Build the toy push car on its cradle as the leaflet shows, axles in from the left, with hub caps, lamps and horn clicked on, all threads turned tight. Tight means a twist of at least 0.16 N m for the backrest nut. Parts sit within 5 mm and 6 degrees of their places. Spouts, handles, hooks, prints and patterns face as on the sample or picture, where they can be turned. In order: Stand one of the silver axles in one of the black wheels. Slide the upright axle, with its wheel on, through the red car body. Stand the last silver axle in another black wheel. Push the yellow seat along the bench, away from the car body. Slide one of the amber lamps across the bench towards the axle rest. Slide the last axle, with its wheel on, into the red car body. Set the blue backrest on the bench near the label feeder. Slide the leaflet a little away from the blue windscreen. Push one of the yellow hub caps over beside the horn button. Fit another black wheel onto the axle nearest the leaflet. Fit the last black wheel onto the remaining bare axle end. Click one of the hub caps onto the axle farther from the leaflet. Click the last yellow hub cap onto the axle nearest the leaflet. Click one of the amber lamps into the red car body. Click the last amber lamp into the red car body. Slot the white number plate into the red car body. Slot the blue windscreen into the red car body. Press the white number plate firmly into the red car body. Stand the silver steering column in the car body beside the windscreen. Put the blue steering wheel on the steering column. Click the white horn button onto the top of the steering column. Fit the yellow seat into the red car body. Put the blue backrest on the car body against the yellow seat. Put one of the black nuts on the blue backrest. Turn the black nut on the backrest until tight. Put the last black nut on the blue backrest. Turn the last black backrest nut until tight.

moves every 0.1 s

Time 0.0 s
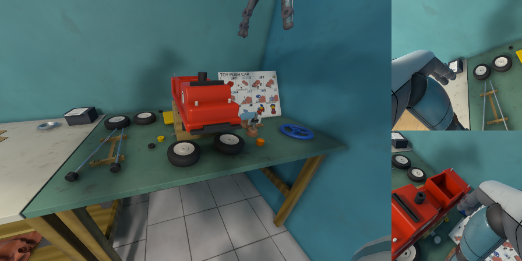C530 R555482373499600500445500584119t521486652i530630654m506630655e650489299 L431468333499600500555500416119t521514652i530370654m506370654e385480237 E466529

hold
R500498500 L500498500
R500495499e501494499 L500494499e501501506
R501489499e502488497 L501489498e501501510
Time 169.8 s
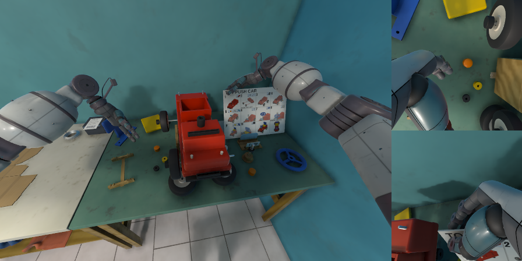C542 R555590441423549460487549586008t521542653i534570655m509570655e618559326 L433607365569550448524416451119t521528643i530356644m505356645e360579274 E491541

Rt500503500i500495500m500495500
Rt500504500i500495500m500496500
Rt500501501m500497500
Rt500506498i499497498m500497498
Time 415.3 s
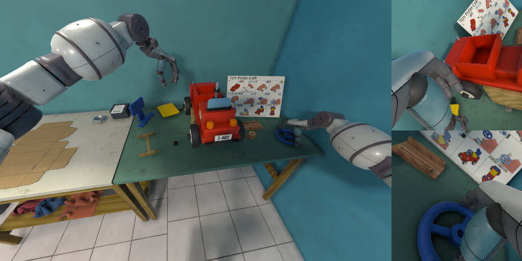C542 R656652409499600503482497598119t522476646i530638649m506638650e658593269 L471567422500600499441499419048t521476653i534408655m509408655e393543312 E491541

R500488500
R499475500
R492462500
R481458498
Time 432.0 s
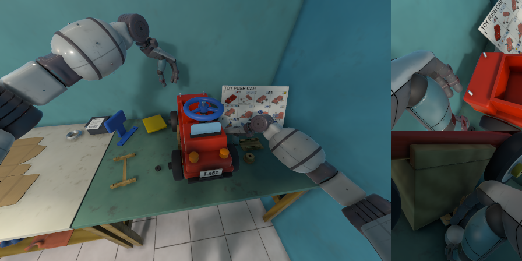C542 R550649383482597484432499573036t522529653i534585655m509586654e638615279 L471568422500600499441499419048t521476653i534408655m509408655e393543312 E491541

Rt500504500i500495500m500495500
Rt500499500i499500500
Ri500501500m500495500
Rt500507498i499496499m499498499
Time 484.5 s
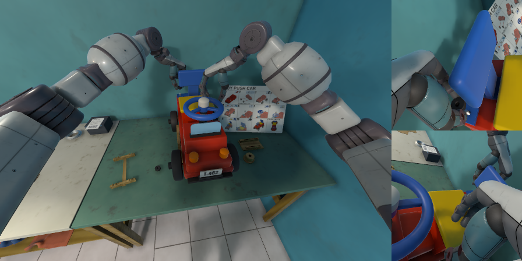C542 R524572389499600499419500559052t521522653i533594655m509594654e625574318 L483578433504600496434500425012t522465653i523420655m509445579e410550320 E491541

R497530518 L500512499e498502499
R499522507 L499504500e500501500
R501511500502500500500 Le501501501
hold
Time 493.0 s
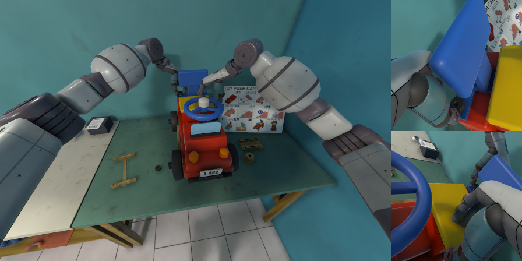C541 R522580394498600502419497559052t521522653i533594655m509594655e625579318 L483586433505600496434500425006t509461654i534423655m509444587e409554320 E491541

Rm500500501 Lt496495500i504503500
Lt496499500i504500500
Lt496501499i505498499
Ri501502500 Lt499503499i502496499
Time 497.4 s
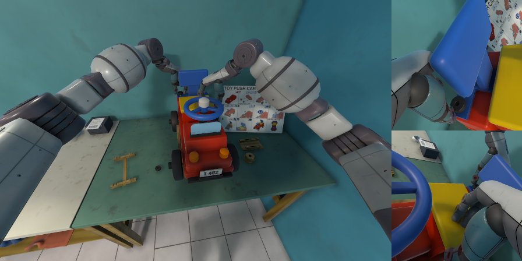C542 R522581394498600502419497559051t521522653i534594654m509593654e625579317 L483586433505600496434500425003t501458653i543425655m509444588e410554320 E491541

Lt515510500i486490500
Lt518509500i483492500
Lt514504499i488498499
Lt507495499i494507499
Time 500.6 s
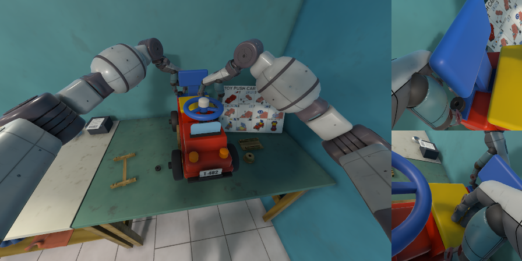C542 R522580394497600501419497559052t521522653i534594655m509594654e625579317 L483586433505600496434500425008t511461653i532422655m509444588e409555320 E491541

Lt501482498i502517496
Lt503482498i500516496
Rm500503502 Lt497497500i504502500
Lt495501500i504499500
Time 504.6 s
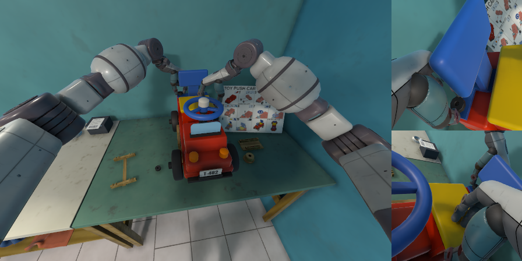C541 R522580394498600502419497559051t521522653i534594655m509594654e625579317 L483586433505600496434500425005t508459653i535423655m509444588e410554320 E491541

Rm500504501 Lt503483498i499516496
Lt496498500i503502500
Lt495502500i504498499
Lt497503500
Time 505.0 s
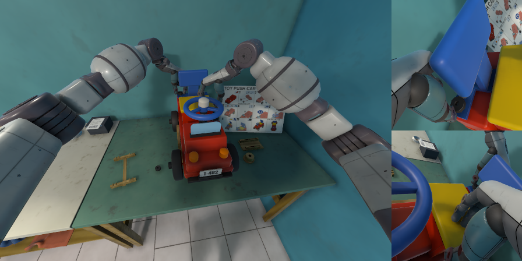C541 R522580394497600502419497559052t521522653i534594655m509594654e625579317 L483586433505600496434500425000t502456653i540426655m509444588e409554320 E491541

Lt502506500i499494500
Lt510509500i491491500
Lt516510500i484490500
Lt516508500i484493500
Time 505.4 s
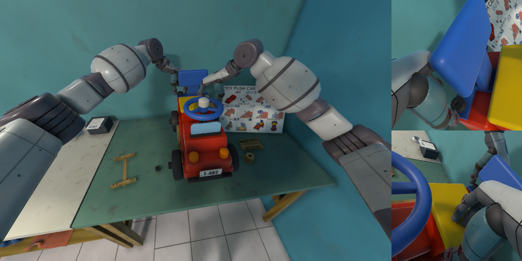C542 R522580394497600501419497559052t521522653i534594654m509594654e625579317 L483586433505600496434501425013t510464653i533417654m509444588e410555320 E491541

Rm500503502 Lt511501499i490501499
Lt506491498i496510498
Lt503485497i500516497
Lt499485497i502515497
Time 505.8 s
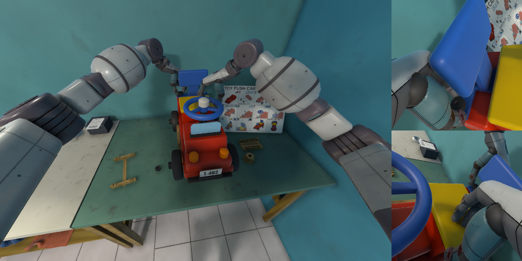C542 R522580394497600502419497559051t521522653i534594654m509594654e625579317 L483586433505600496434501425012t521464653i523418654m509444588e410555320 E491541

Li503515497
Lt497486497i504515497
Lt497485497i505515496
Lt497484497i506515496
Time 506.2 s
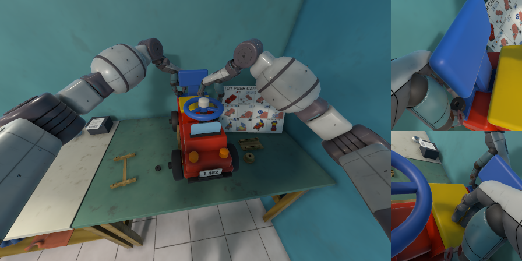C542 R522580394498600502419497559051t521522653i534594655m509594654e625579317 L483586433505600496434501425011t516463653i526420655m509444588e410555320 E491541

Lt498483498i506516496
Lt499482498i505517496
Lt500482498i502517496
Rm501504502 Lt502483498i500516496
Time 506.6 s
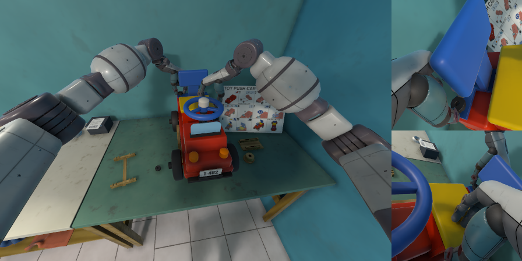C541 R522580394498600502419497559051t521522653i534594655m509594654e625579317 L483586433505600496434500425003t507458653i537425655m509444588e410554320 E491541

Lt497497500i503503500
Lt496500500i504500500
Lt496502500i504498500
Ri499498501 Lt499504500i500496499
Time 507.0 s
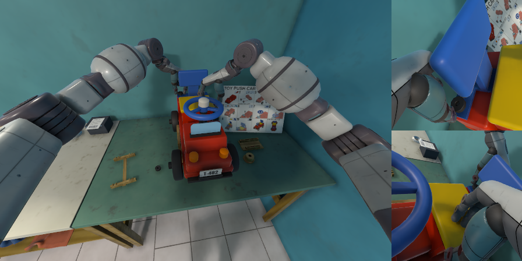C542 R522580394498600502419497559051t521522653i534594655m509594654e625579317 L483586433505600496434500425001t502457653i542426655m509444588e410554320 E491541

Lt507509500i494492500
Lt514511500i486490500
Lt518509500i484492500
Ri500499500m500503501 Lt513503499i487498499
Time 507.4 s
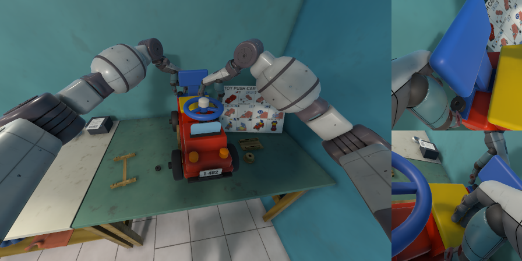C542 R522580394497600502419497559051t521522653i533594655m509594655e625579317 L483586433505600496434501425016t514466653i530416655m509444588e410555320 E491541

Ri500499499 Lt508494499i494506499
Lt503487498i499513498
Lt502485497i501515497
Lt498486497i502515497
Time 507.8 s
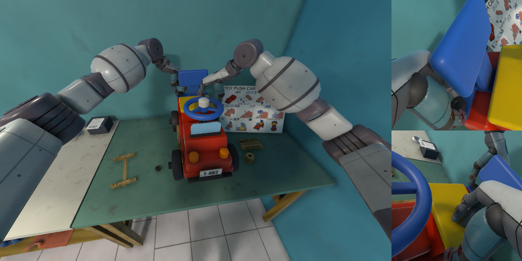C542 R522580394497600502419497559051t521522653i534594654m509594654e625579317 L483586433505600496434501425012t521464653i523418654m509444588e410555320 E491541

Li504515496
Lt496485497i505515496
Lt497484497i506515496
Lt497483497i505516496
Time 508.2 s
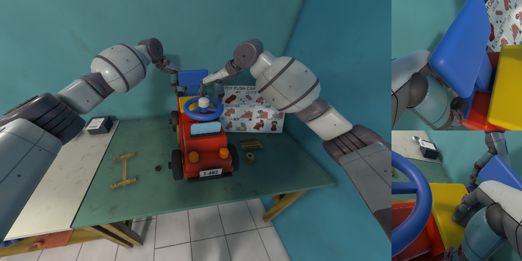C542 R522580394498600502419497559051t521522653i534594654m509594654e625579317 L483586433505600496434501425010t515463653i528420655m509444588e410555320 E491541

Lt498482497i505517496
Lt499482498i503517496
Lt501482498i501517496
Lt503483498
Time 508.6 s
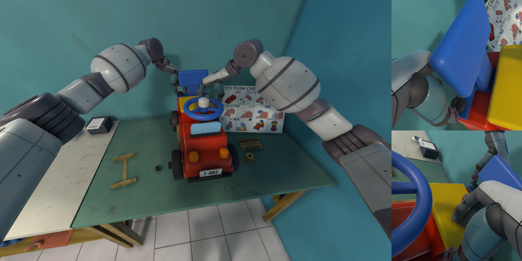C541 R522580394498600502419497559052t521522653i534594654m509594654e625579317 L483586433505600496434500425002t506457653i537425655m509444588e410554320 E491541

Lt496499500i504502500
Lt495502500i505499499
Lt497504500i504497499
Lt503507500i497493500
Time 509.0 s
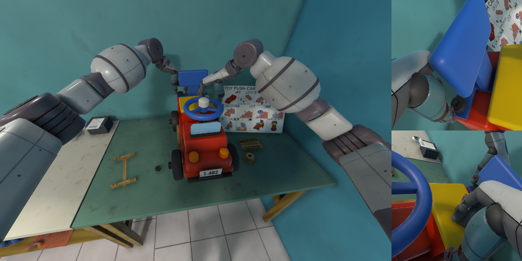C542 R522580394498600502419497559051t521522653i534594654m509594654e625579317 L483586433505600496434500425002t501458653i542426654m509444588e410554320 E491541

Ri500499501 Lt512510500i489490500
Lt517510500i483491500
Lt516506500i486495500
Lt510498499i492503499
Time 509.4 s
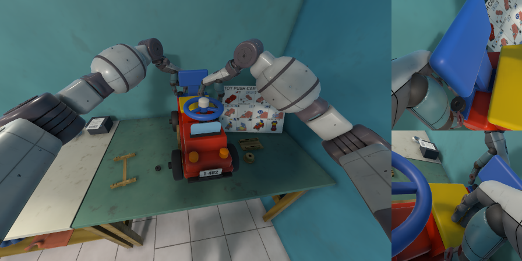C542 R522580394497600502419497559052t521522653i534594655m509594655e625579317 L483586433505600496434501425017t517467653i527415654m509444588e410555320 E491541

Ri500499500 Lt505489498i498511498
Lt502484497i500516497
Lt499486497i502515497
Lt498486497
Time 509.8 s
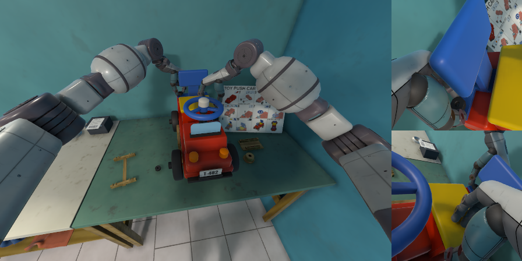C542 R522580394497600502419497559051t521522653i534594655m509594655e625579317 L483586433505600496434501425012t521464653i523419654m509444588e410555320 E491541

Lt497486496i504515496
Lt497485497i505515496
Rm500502501 Lt497483497i506516496
Lt497482498i505516496
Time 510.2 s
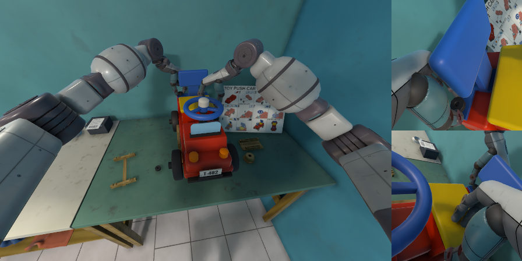C542 R522580394497600502419497559052t521522653i534594655m509594655e625579317 L483586433505600496434501425010t514462653i529420655m509444588e410555320 E491541

Lt498482498i504517496
Lt500482498i502517496
Ri500499499 Lt502482498i500517496
Lt496497500i503503500
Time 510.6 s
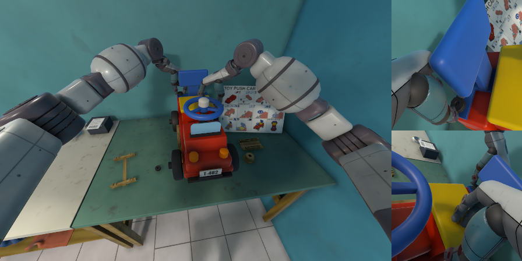C541 R522580394497600502419497559051t521522653i534594655m509594655e625579317 L483586433505600496434500425001t505456653i538426655m509444588e410554320 E491541

Lt495501500i504499500
Lt496502500i504498500
Lt501505500i500495500
R501510501i500499501 Lt509509500i493491500
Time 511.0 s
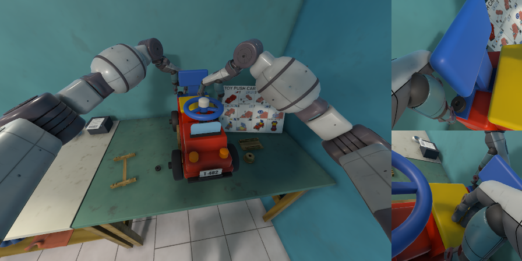C542 R522581394498600502419497559051t521522653i534594654m509594654e625579317 L483586433505600496434500425003t501458653i542425655m509444588e410554320 E491541

Lt516510500i485490500
Lt517509499i483492499
Lt512502499i489499499
Lt506493498i495508498
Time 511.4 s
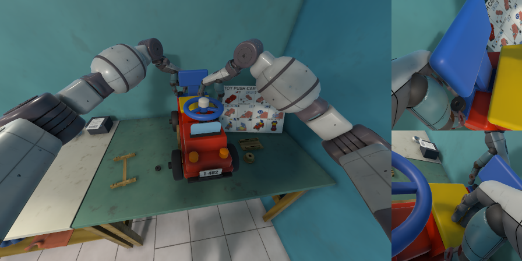C542 R522580394497600502419497559051t521522653i534594655m509594654e625579317 L483586433505600496434501425017t519467653i525415654m509444588e410555320 E491541

Rm499502501 Lt503486497i500515497
Lt499485497i502516497
hold
Lt498486497i504515496
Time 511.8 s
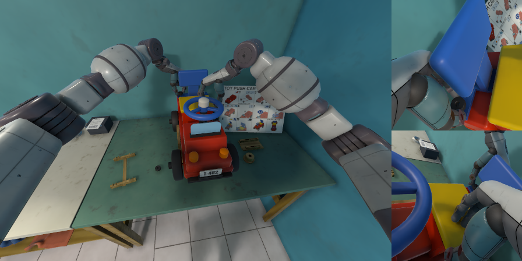C542 R522580394497600501419497559052t521522653i534594655m509594654e625579317 L483586433505600496434501425012t519464653i524419654m509444588e410555320 E491541

Lt497485497i504515496
Lt497484497i505515496
Rm500502501 Lt497483497i505516496
Ri501500500 Lt498482498i505517496
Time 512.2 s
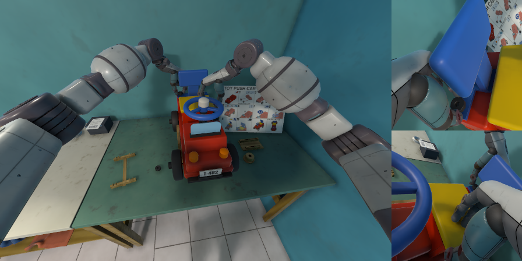C542 R522580394497600501419497559052t521522653i534594655m508594654e625579317 L483586433505600496434500425009t512462653i530421655m509444588e410555320 E491541

Rm501501501 Lt499482498i503517496
Lt502482498i501517496
Lt497496500i504504500
Lt496499500i504501500
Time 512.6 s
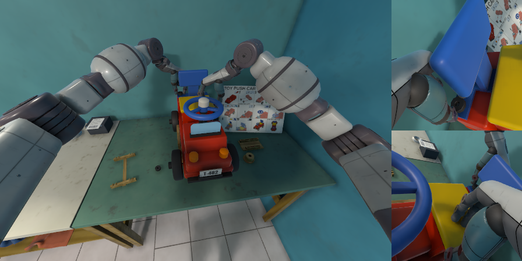C541 R522580394498600502419497559052t521522653i534594654m509595654e625579317 L483586433505600496434500425000t504456653i539426655m509444588e409554320 E491541

Ri500499500 Lt495502500i504498499
Lt498503500i501496499
Rm500501502 Lt505508500i496492500
Ri499500501 Lt513510500i488490500
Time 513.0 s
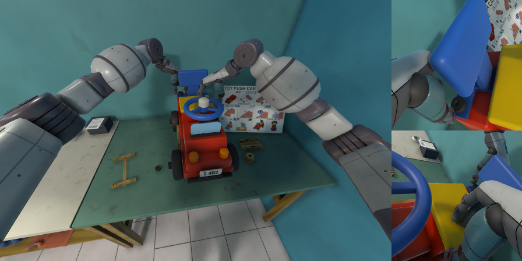C542 R522580394498600502419497559051t521522653i534594654m509594654e625579317 L483586433505600496434500425005t502459653i541423654m509444588e410554320 E491541

Lt518510500i484492500
Lt514505500i486497500
Lt509496499i493505499
Lt504488498i498513498
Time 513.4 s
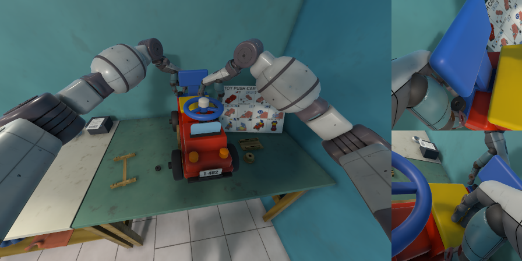C542 R522580394498600502419497559051t521522653i534593655m509594655e625579317 L483586433505600496434501425016t520467653i524416654m509444588e410555320 E491541

Lt503484497i501516497
Lt499486497i502515497
Ri499500500m501501501 Lt498486497
Lt497485496i505515496
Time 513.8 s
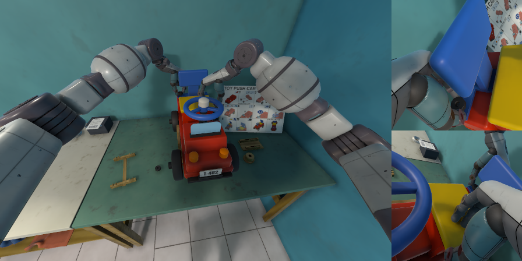C542 R522580394497600502419497559051t521522653i534593655m509594655e625579317 L483586433505600496434501425012t519464653i524419655m509444588e410555320 E491541

Ri499500499 Lt497484497i506515496
Lt497483497i506516496
Lt498482498i505517496
Rm500501501 Lt499482498i503517496
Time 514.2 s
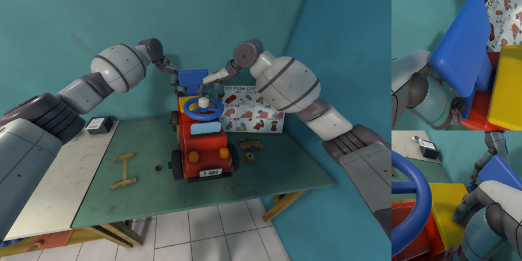C542 R522580394498600502419497559051t521522653i533594654m509594654e625579317 L483586433505600496434500425007t511461653i533422655m509444588e410555320 E491541

Lt501482498i501517496
Ri501500500 Lt503483498i499516496
Lt496498500i503502500
Ri501500501 Lt495501500i504499500
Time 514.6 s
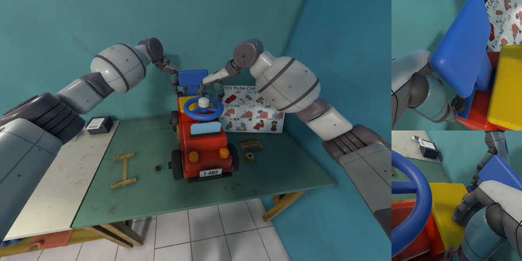C542 R522581394498600502419497559052t521522653i533594654m509594654e625579317 L483586433505600496434500425000t505456653i539427655m509444588e410554320 E491541

Lt496503500i503497500
Lt502506500i499494500
Lt510509500i491491500
Lt517510500i484490500
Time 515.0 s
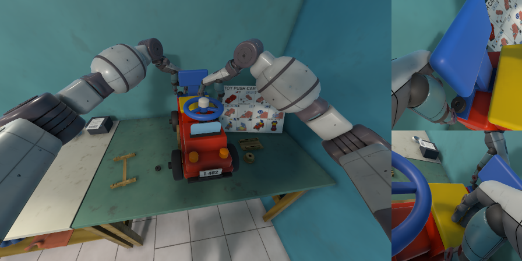C542 R522580394497600502419497559051t521522653i534593655m509594654e625579317 L483586433505600496434500425007t504460654i539421655m509444588e410554320 E491541

Ri501501500 Lt516508499i484493499
Lt511501499i490501499
Lt506491498i497510498
Rm500500501 Lt503485497i500516497
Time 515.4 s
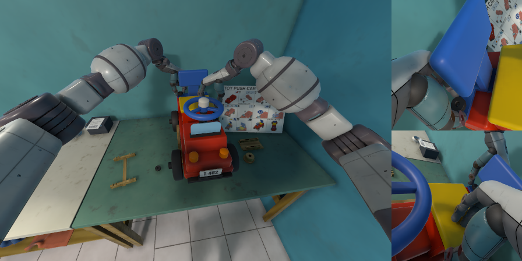C542 R522580394498600502419497559051t521522653i534594654m509594654e625579317 L483586433505600496434501425014t520465653i524417654m509444588e410555320 E491541

Ri500501501 Lt499485497i502515497
Lt498486497
Lt497486497i504515496
Lt498485497i505515496
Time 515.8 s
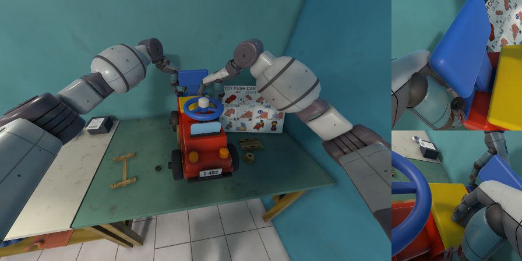C542 R522580394497600502419497559052t521522653i534594655m509594655e625579317 L483586433505600496434501425011t518464653i525419655m509444588e410555320 E491541

Lt498484497i506516496
Lt497483497i505516496
Lt498482498i504517496
Lt500482498i502517496
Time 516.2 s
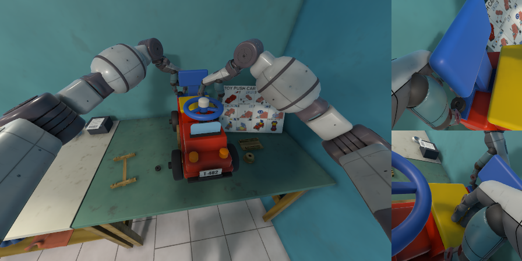C542 R522580394497600502419497559052t521522653i534594655m509594655e625579317 L483586433505600496434500425006t509460653i534423655m509444588e410554320 E491541

Rm499500501 Lt502482498i501517496
Lt497497500i504503500
Ri500501500 Lt496500500i504500499
Ri500501500 Lt496502500i504498499
